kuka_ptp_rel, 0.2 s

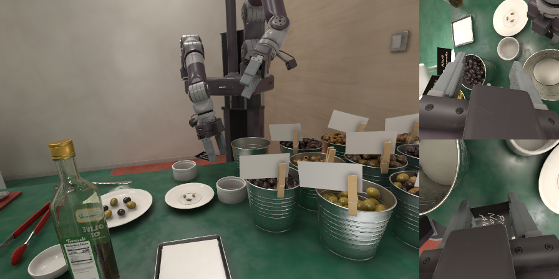R joints -43 70 25 33 18 43 -59, 449 241 91, -2 27 -96, 100 0 -2, 55. L joints 40 1 40 107 -97 -33 -5, 439 353 318, 65 -17 -74, -74 -38 -56, 67. Torso joints 768. Camera 1052 690 376, -75 -60 -29, -61 79 -7

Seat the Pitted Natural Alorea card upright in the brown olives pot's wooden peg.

R: PTP_REL {A1 1.75, A2 -2.63, A3 1.04, A4 2.04, A5 3.90, A6 -0.35, A7 5.72}
R: GRIP(53.0)
L: PTP_REL {A1 0.06, A2 0.04, A3 -0.01, A4 -0.03, A5 -0.05, A6 -0.05, A7 0.00}
